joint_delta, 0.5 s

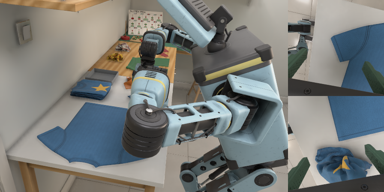R joints 130 42 -96 126 97 -87 -6, 401 -154 165, 0 -1 -100, 100 -1 0, 110. L joints 126 44 -90 139 96 -89 4, 334 155 162, 0 0 -100, 100 -1 0, 110. Torso joints 371. Base. Camera 293 874 691, 9 -87 -49, -98 -15 9

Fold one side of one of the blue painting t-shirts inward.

R431501461479412540484444 L423498444490383531495444 B500500500
